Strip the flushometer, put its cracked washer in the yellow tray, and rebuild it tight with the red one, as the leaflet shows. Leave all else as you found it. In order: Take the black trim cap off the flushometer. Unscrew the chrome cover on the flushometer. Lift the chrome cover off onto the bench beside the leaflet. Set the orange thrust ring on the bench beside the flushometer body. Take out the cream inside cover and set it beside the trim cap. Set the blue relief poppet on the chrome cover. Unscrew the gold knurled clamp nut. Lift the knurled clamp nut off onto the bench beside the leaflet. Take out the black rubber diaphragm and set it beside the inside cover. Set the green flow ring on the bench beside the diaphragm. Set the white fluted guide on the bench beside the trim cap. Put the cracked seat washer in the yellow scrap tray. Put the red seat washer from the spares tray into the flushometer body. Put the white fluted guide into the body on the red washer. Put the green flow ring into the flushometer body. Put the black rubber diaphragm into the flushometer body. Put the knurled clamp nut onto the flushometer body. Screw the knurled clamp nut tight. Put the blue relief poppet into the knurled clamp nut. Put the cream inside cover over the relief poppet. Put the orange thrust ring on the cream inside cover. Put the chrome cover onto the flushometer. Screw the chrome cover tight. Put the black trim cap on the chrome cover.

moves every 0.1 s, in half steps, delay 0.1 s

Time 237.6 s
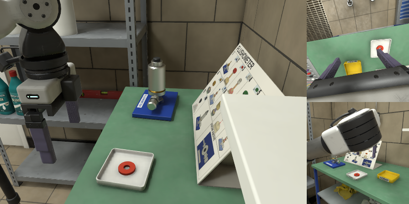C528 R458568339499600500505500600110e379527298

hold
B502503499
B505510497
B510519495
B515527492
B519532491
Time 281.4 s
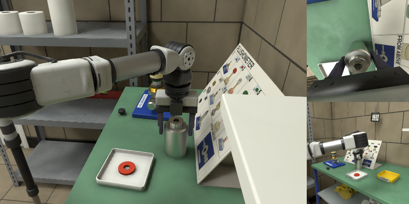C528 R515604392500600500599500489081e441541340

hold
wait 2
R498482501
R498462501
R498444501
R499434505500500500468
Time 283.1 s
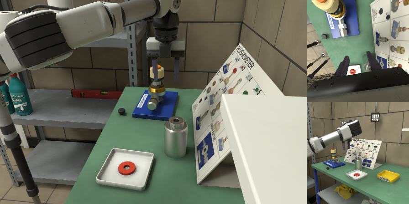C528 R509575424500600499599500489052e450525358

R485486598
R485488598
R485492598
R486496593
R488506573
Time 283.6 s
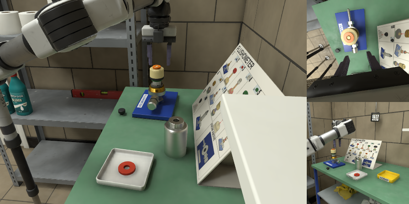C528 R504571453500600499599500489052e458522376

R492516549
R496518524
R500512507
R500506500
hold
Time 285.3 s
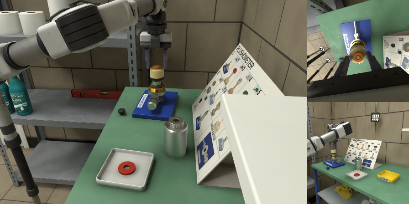C528 R502579465500600499599500489052e461525384

hold
hold
hold
hold
R500488500
R498474501
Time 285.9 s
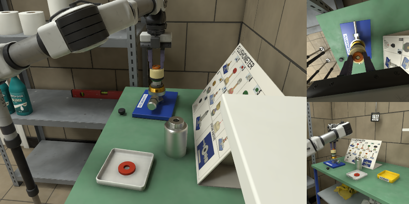C528 R502579465500600499599500489031e461525384

R485460507
R468458512
R444482523e502506499
R427512530e511526498
R425542534e510524501
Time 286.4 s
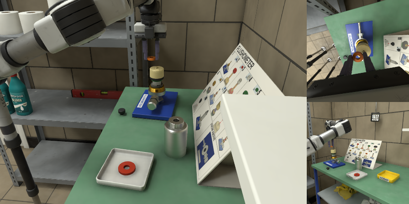C528 R495571467501600499599499489031e460522385

R432560530e507518500
R441574526
R449580524501500502500
R459586518
R466588514
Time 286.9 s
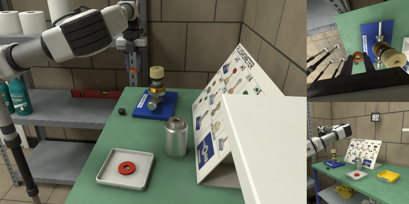C528 R478588475500600499599499489031e463529386

R474592511
R482592509
R489586505
R494574501
R498556501
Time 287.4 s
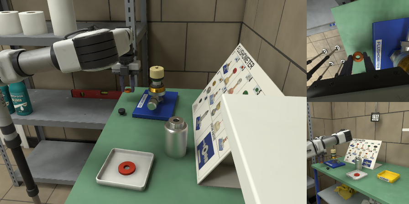C528 R472612478500600499599500489031e466539388

R501538502
R500518500
R502504499
hold
hold
R500500500
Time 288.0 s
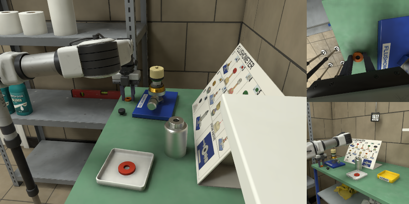C528 R471620478500600499599500489031e467544389

hold
hold
hold
R500500500500500500517
hold
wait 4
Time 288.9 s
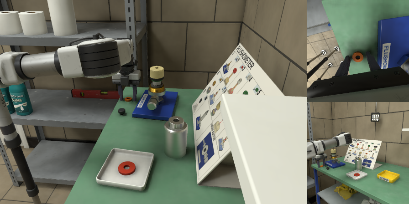C528 R471620478500600499599500489048e467543389

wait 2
R500492500
R502478499500500500526
R502448499
R503420498
R505404497
R511400495
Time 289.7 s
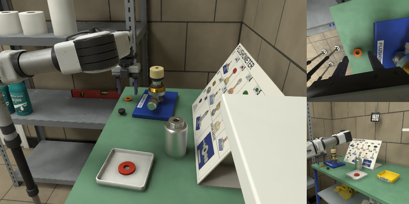C528 R471613478500600499599500489059e466538388

R518402491
R524404490
R534408486
R545412482
R559424474
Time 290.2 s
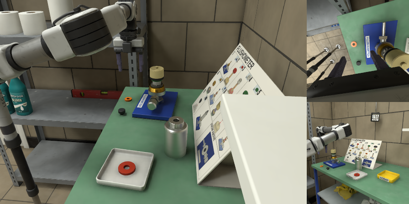C528 R477584475500600500599500489074e462527386

R570438469
R580462466
R583484466
R568508473
R545522482
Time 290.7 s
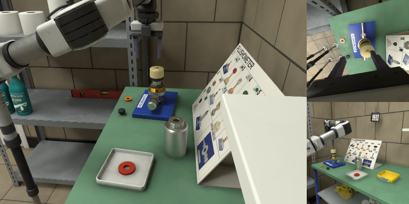C528 R497570467499600500599501489074e461524385

R521522492
R505514497
hold
R500502500
hold
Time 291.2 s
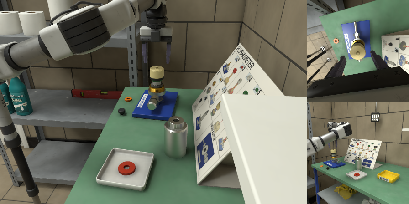C528 R502574465500600499599500489074e462526385

hold
R500526500
R500550500
R502552499
R500536500
R500518500
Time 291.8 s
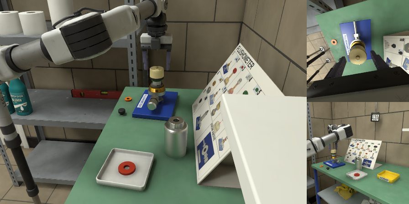C528 R503582465500600499599500489074e463530384

hold
hold
R500500500502500499468
hold
R500500500500500500500
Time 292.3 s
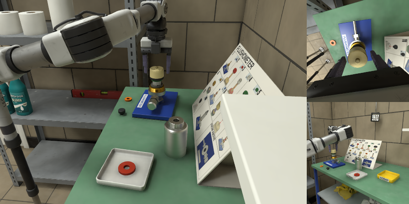C528 R503584465500600500599500489074e463531383

hold
hold
hold
hold
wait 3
R500472500
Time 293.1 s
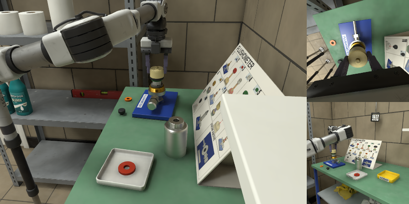C528 R503584465500600500599500489053e463531383

R496446498
R486444485
R475462466
R460490445
R450516432
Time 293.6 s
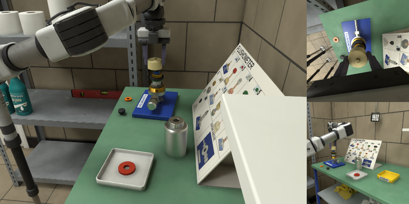C528 R500574462500600500599500489053e461526380

R446536430
R447548432
R451558434498500501500
R454562439
R458570446
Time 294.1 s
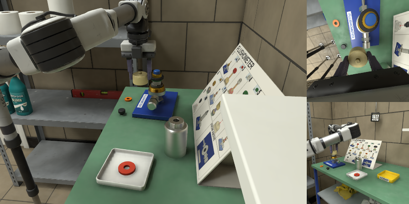C528 R488582445501600500599499489053e452529359

R464576452
R470582458
R475584466
R484580477
R491572489
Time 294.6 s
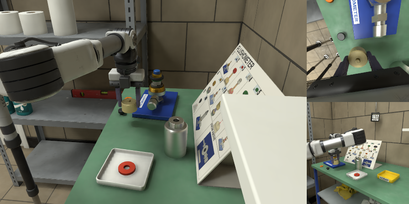C528 R477604431500600500599500489053e446538346

R497554495
R499536498
R500518500
hold
hold
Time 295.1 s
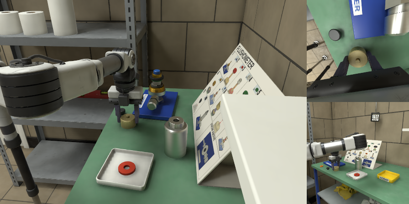C528 R476617429500600500599500489053e446544345

R500500500
hold
hold
hold
R500500500500500500517
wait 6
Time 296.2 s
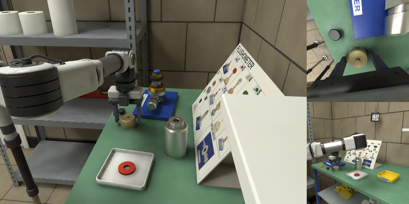C528 R476617429500600500599500489070e446544345

hold
R500472500
R501440502500500500476
R504416507
R510406517
R523406530
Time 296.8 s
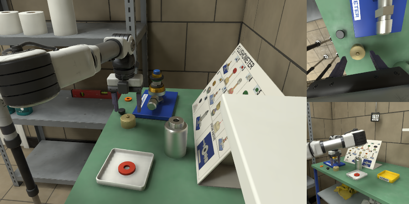C528 R477603430501600500599499489070e445538345

R533412543
R541422557
R548432567
R554442573
R557452575
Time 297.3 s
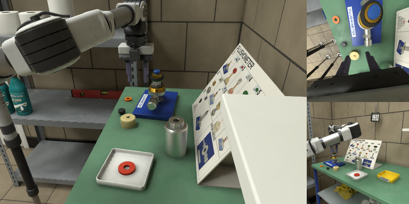C528 R487582445500600499599500489046e452528359

R559464579
R559476579
R549498562
R535514542502500499500
R517518520
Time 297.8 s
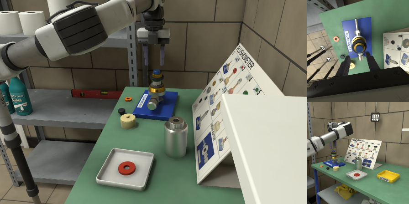C528 R501576463500600499599500489046e461526382

R506514506
hold
hold
hold
R500516500
